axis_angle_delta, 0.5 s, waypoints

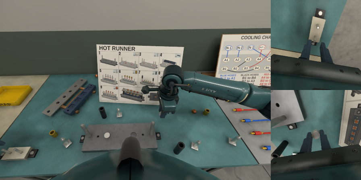R 396 -133 64, 0 0 -100, 100 0 0, 23. L 256 475 84, 0 1 -100, -100 -1 0, 26. Base. Camera 110 -3 504, 70 -2 -71, -3 -100 0

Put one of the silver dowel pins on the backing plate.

right position: -5.1 10.8 1.0; rotation: 0.74 -0.45 0.50 0.9; gripper: 0.1
left position: 0.0 0.1 0.0; rotation: -0.51 0.15 -0.85 0.3
base: 0.0 0.0 0.0
